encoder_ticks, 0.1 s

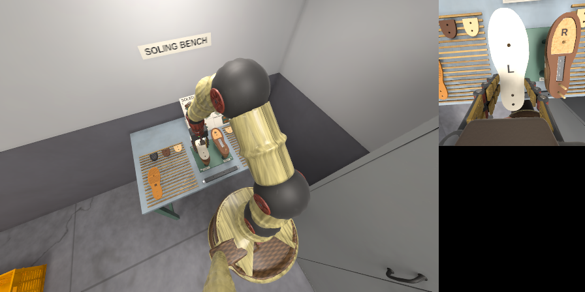R joints -8 7 33 104 0 36 10, 513 67 188, 0 0 -100, -4 -100 0, 57. Torso joints 287. Base. Camera 40 164 956, 48 -22 -85, -41 -91 0
1958,2130,2424,3226,2045,2456,2164,57,287,0,0,2048

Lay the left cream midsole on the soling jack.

1960,2132,2426,3226,2045,2450,2162,52,287,0,0,2048
